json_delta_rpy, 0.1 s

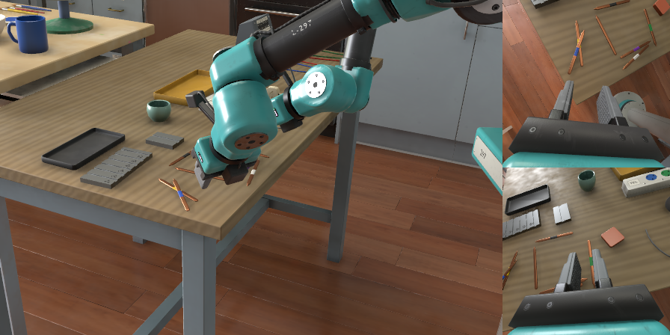R 683 -91 884, 70 -46 -54, -55 -83 0, 22. L 757 184 892, 26 -58 -77, -87 -48 7, 41. Camera 711 1124 1370, -1 -90 -44, -100 0 4

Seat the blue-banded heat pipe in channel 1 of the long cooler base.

{"left": {"position": {"x": 15.4, "y": -11.5, "z": -8.9}, "rotation": {"roll": -1.9, "pitch": -0.9, "yaw": -2.4}}}
